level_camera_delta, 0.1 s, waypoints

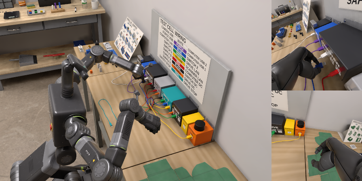R 82 941 951, 4 97 25, 99 0 -17, 11, tips 15 28 124, 15 65 125, 6 43 74, -10 40 66, -21 39 60. L 54 1126 1656, 33 94 13, 33 2 -94, 2, tips 14 -35 124, 16 -59 125, 7 -45 62, -10 -43 56, -22 -42 51. Base. Camera 1183, 0 59 81, 100 0 0

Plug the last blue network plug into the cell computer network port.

R500500500500500500501t500500500i499500500m500500500r500500500l500500500 L520505509502508505498t505463481i508538477r500500500l501501500 B500500500
